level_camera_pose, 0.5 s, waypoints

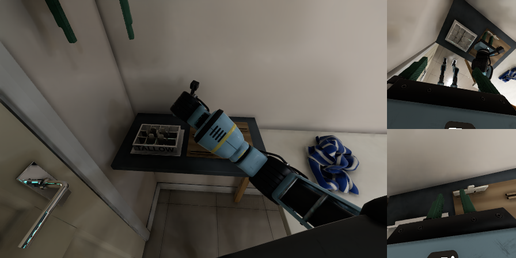R -10 405 523, 6 66 75, 100 -1 -7, 39. L -199 85 382, 0 100 0, 97 0 23, 110. Base. Camera 498, 0 70 72, 100 0 0
R497601381506566575600499493039 L450521346500600500597500523110 B500500500

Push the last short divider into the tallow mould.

R511601387507565575600499492039
